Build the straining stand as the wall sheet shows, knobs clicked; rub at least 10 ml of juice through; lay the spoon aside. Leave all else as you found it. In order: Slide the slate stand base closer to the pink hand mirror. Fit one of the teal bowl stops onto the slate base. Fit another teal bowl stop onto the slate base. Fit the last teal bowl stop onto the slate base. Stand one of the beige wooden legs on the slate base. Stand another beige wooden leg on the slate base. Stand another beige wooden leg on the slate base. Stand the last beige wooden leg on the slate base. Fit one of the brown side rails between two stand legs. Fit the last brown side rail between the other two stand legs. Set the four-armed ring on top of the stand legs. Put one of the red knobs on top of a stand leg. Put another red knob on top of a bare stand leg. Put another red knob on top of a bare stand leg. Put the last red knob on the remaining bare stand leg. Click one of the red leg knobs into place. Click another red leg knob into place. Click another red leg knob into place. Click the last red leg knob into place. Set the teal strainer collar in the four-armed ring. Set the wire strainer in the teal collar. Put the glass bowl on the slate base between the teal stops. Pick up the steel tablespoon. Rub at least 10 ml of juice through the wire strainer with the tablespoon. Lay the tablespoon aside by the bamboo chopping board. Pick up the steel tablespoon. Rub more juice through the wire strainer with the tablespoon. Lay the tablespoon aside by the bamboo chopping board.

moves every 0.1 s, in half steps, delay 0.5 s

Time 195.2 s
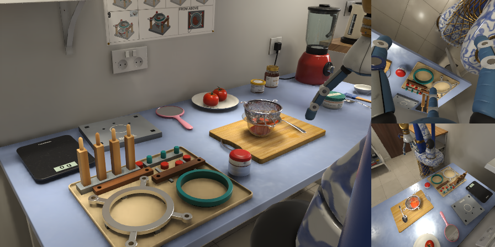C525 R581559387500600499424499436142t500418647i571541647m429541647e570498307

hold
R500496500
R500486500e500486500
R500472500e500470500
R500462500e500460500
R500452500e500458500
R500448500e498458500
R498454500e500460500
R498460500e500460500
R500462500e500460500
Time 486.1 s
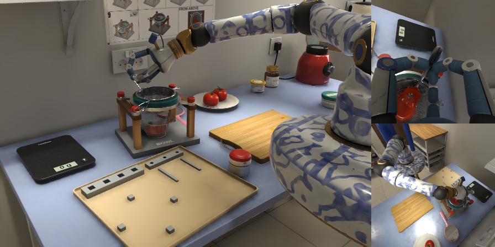C525 R463574500416548474470500595006t500484632i505504631m491506630e590526489

R495498497
R529502508
R545496514
R538492513
R505498503
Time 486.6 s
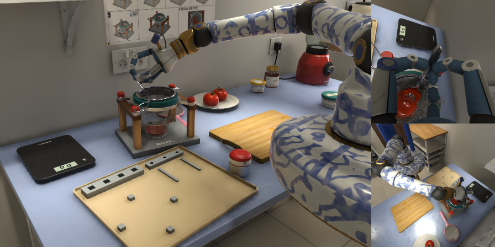C525 R463574500416548473470500595006t500484632i505504631m491506630e589526489

R473506491
R456504485
R460498486e466506496
R495498497
R529500510
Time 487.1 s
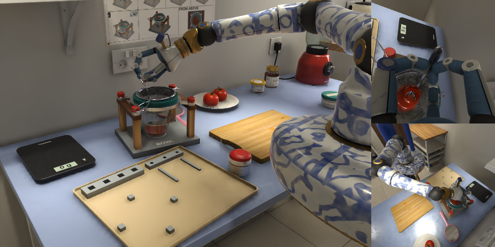C525 R468574502416548474470500595006t500484632i505504631m491506630e594525489

R546496516
R539496511
R506500501
R471506490
R454504485
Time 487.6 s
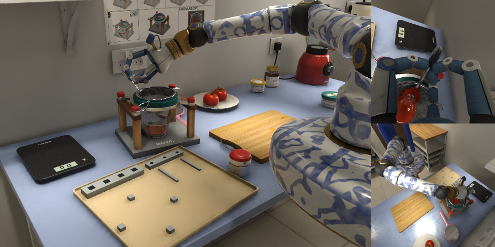C525 R461574499416548473470500595006t500484632i505504631m491505630e588527489

R461498489
R495498497
R529500508
R545496514
R538494513
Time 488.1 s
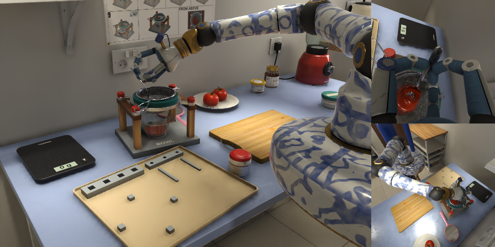C525 R465574501416548473470500595006t500484632i505504631m491506630e592526489

R505500503
R473506491
R456504485
R460496486
R495498497
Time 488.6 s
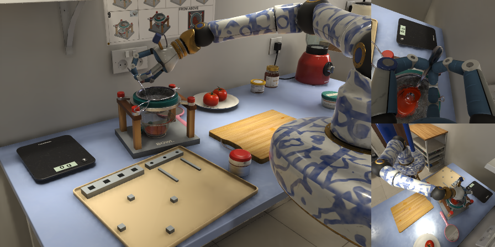C525 R466574501416548474470500595006t500484632i505504631m491506630e592526489

R529502510
R546496516e540508505
R539494511
R506500501
R475506492
